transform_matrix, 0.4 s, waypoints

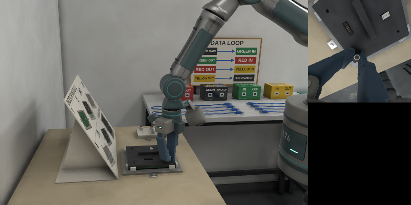R 602 -17 37, 0 -1 -100, -76 -65 0, 15. Base. Camera 822 932 498, -16 -95 -27, -99 16 2
matrix: 0.652 -0.758 0.000 0.602 -0.758 -0.652 -0.007 -0.017 0.006 0.004 -1.000 0.037; gripper: 0.015
base: 0.000 0.000 0.000

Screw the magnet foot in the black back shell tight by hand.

matrix: -0.249 -0.968 0.003 0.601 -0.968 0.249 0.001 -0.010 -0.002 -0.002 -1.000 0.038; gripper: 0.011
